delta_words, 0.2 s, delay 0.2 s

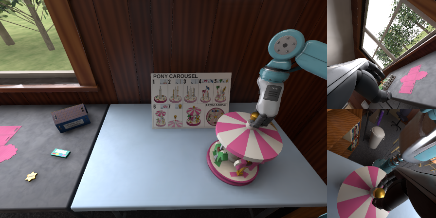R 308 346 358, 14 91 38, -30 40 -86, 27, tips 15 26 124, 21 68 125, 4 68 125. L -573 387 43, -50 76 41, 59 65 -49, 38, tips 15 -20 125, 21 -74 126, 4 -74 126. Base. Head -22 41. Camera 643, 0 66 75, 100 0 0

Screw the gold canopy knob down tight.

R left 2 up 1 cw 43 close 15t501509498i499494499m501496499 L right 0t500500500i500500500m500500500 B500500500
